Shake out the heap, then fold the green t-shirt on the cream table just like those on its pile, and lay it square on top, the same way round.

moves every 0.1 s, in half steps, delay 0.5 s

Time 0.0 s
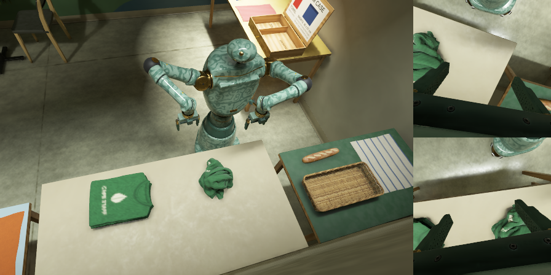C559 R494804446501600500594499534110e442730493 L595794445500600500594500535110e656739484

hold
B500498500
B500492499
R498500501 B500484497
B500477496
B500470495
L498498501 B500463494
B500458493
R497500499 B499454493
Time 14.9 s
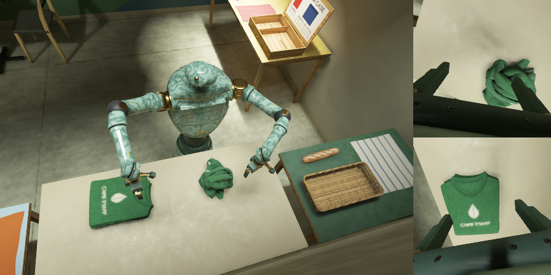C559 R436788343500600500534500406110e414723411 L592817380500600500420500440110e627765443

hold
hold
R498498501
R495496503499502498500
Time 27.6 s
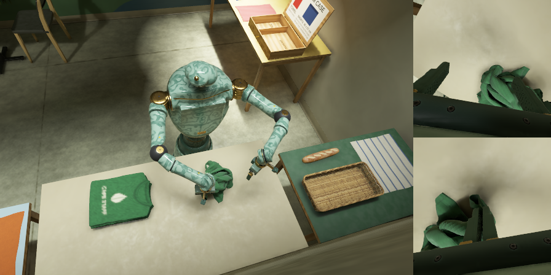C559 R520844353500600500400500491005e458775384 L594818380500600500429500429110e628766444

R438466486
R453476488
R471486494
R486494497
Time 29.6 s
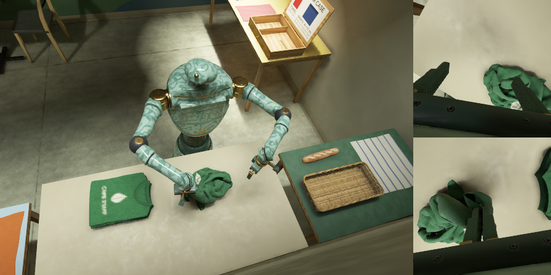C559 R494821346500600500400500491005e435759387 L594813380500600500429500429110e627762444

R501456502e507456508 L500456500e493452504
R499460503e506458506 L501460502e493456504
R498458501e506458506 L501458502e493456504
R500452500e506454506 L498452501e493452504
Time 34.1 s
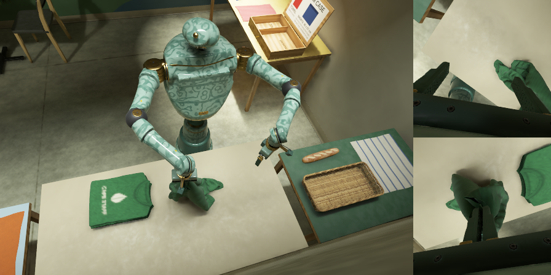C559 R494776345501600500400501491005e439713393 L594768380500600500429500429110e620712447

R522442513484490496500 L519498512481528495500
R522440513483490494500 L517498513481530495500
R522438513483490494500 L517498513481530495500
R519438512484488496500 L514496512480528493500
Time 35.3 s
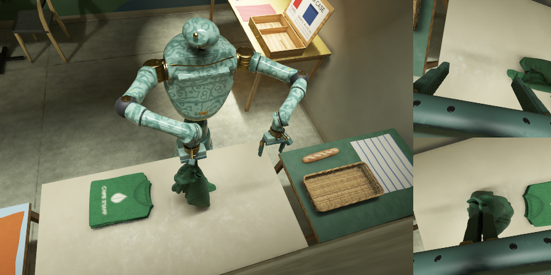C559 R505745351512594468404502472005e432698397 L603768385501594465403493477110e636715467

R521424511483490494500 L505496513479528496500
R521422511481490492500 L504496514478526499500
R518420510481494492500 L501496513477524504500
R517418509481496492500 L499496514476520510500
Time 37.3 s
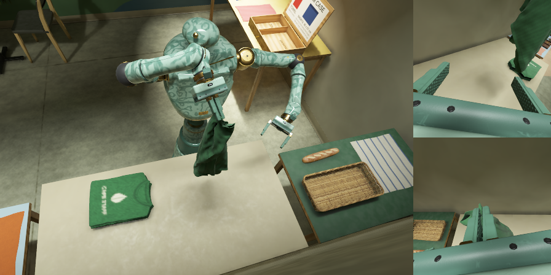C559 R524657361542548423412500452005e437667412 L605763402442530425420495560110e644724511

R501482502496500498500
hold
hold
hold
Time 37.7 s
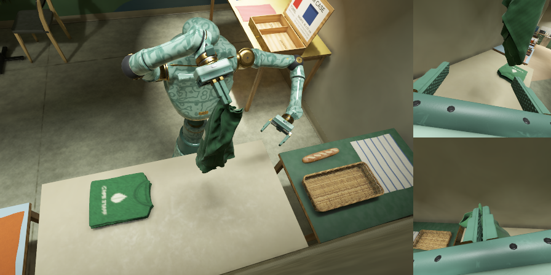C559 R527639363546537420413500450005e443661416 L604762406431512428428499569110e643726512

hold
hold
hold
hold
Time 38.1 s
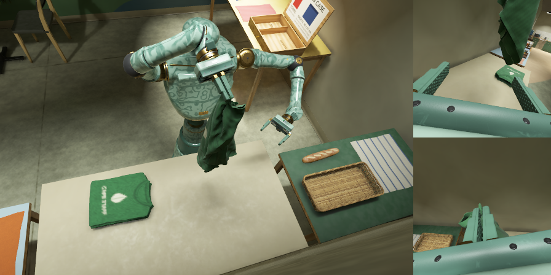C559 R527635363547535419413500450005e444660418 L604761406430508429429500570110e643727511

L500498500
hold
hold
hold
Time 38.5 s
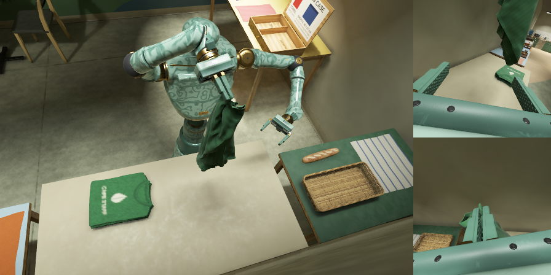C559 R527636363547535419413500450005e444660418 L604761406430508429429500570110e643727511

hold
hold
hold
hold
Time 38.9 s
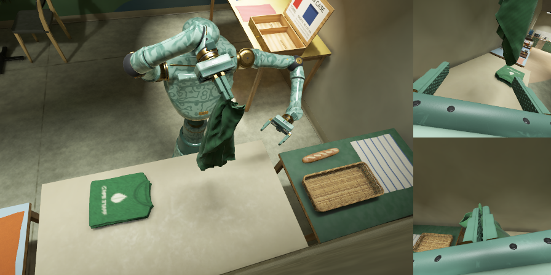C559 R527636363547535419413500450005e444660418 L604761406430508429429500570110e643727511

hold
hold
hold
hold
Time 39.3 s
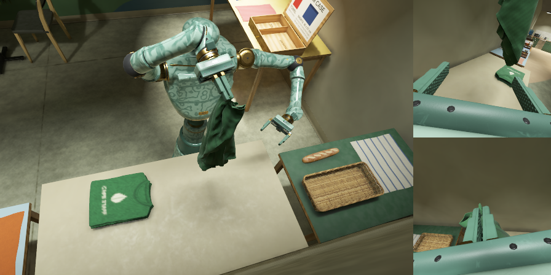C559 R527636363547535419413500450005e444660418 L604761406430508429429500570110e643727511

hold
hold
hold
hold
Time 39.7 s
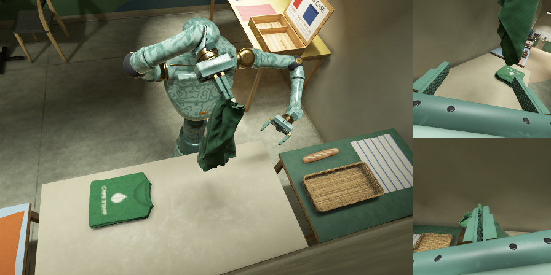C559 R527636363547535419413500450005e444660418 L604761406430508429429500570110e643727511

hold
hold
hold
hold
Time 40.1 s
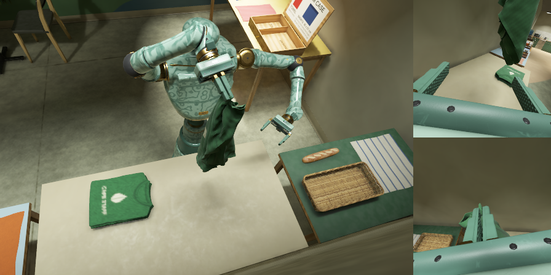C559 R527636363547535419413500450005e444660418 L604761406430508429429500570110e643727511

hold
hold
hold
hold
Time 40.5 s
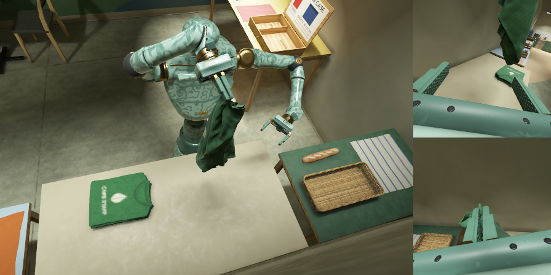C559 R527636363547535419413500450005e444660418 L604761406430508429429500570110e643727511

hold
hold
hold
hold
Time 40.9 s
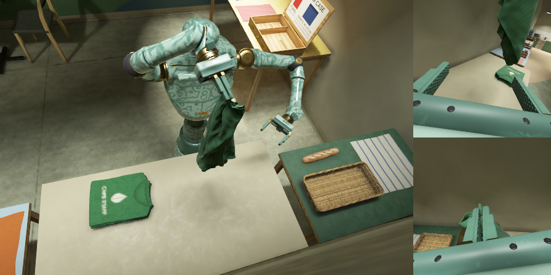C559 R527636363547535419413500450005e444660418 L604761406430508429429500570110e643727511

hold
R501580502
R501660502498500501500
R497684499
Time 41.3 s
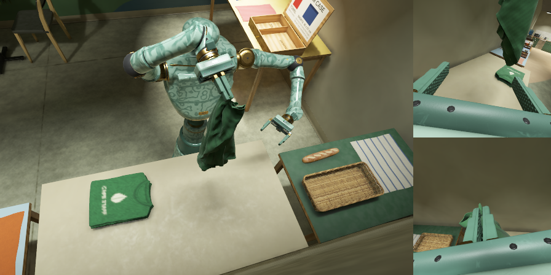C559 R527636363547535419413500450005e444660418 L604761406430508429429500570110e643727511

R496546498
R497384499
R503400510
R505564513e474520488
R499672498
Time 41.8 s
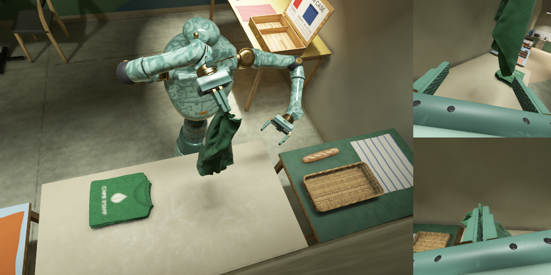C559 R528656363547534418413499450005e437666413 L604761406430508429429500570110e643727511

R491562489
R493384492
R502380511
R509548518
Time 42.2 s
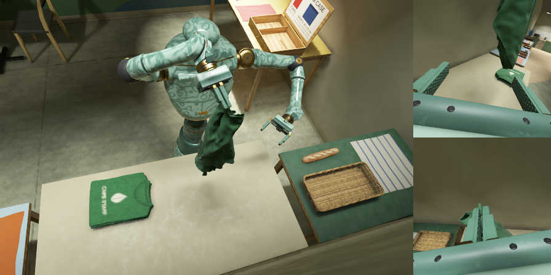C559 R528649364547535419413499450005e439664414 L604761407430508429429500570110e643727511

R502668503
R491562489
R492382491
R536398521
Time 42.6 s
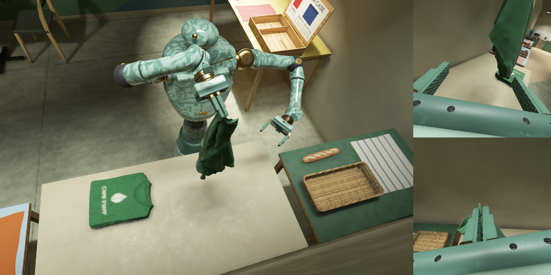C559 R526650361547535419413500450005e436667412 L603761405430509429429500570110e643727511

R595576550
R535624516497500499500
R390522452
R395478458e421514508
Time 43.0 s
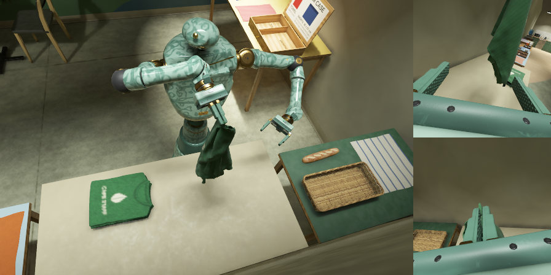C559 R526663361547534418413500450005e433672409 L603761405430509429429500570110e643727511

R551534527e555488498
R585548540
R456496485
R394512459
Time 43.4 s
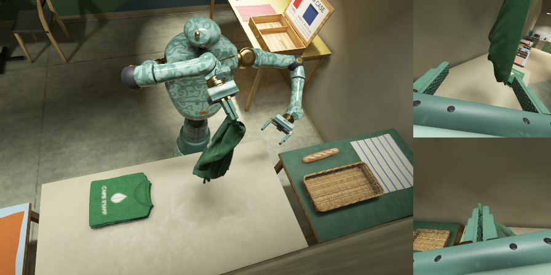C559 R534668365546534418413499450005e440669409 L605762407430508429429499570110e643727511

R458600488
R530622515
R551564519
R533514513
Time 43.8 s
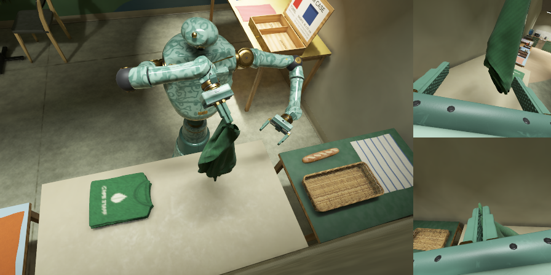C559 R533670365547534418413500450005e438670409 L602761406430509429429500570110e643727511

hold
hold
hold
hold
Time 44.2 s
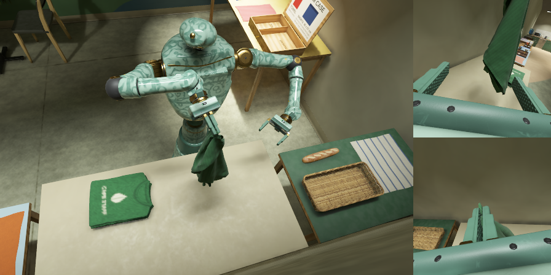C559 R524685362547534419413501450005e428679406 L602761406430509429429500570110e643727511

hold
R507498503
R501498502
R501500502
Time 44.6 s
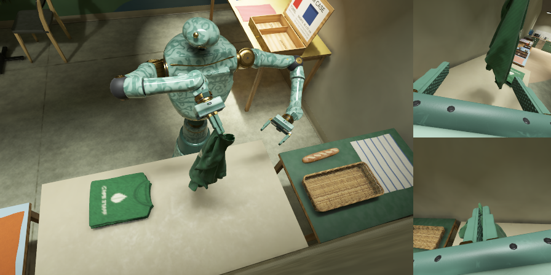C559 R527685363547535419413500450005e430679405 L604761406430508429429500570110e643727511

R505500501
hold
hold
hold
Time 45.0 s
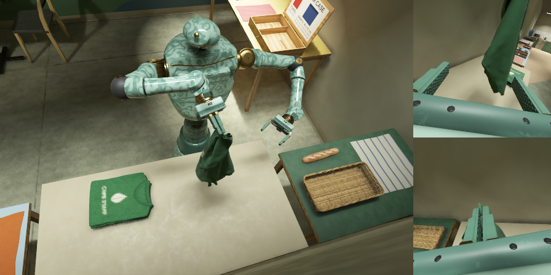C559 R528685363547535419413500450005e430679405 L604761406430508429429500570110e643727511

hold
hold
hold
hold
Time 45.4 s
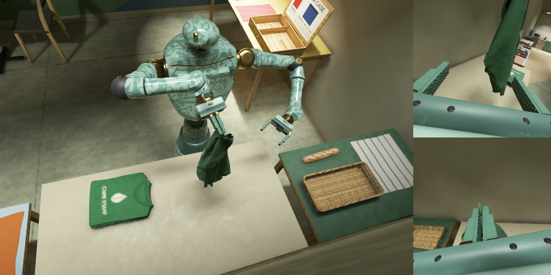C559 R529686363547535419413500450005e431679405 L604761406430508429429500570110e643727511

hold
hold
hold
hold
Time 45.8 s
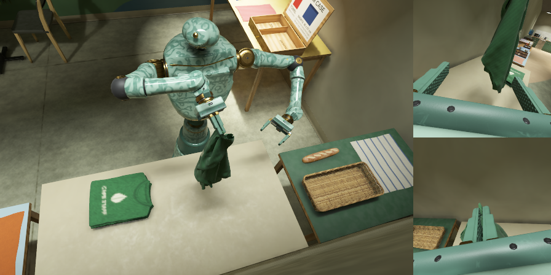C559 R528686363547535419413500450005e431679405 L604761406430509429429500570110e643727511

hold
hold
hold
hold
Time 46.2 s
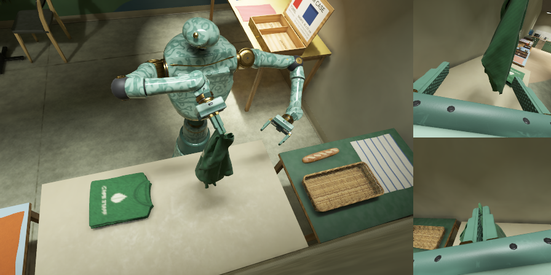C559 R529686363547535419413500450005e431679405 L604761406430508429429500570110e643727511

hold
hold
hold
hold
